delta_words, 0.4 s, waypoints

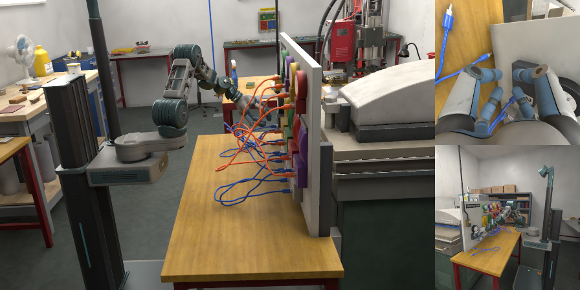R 183 583 1798, 74 67 -11, 37 -53 -76, 33, tips 0 -26 158, 26 0 157, 0 26 158, -26 0 158. Base. Camera 1522, -3 36 93, 100 7 0

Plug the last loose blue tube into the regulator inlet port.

R left 10 down 64 away 11 ccw 13 tipleft 1 open 1t500499500i501500500m500500500r499500500 B500500500
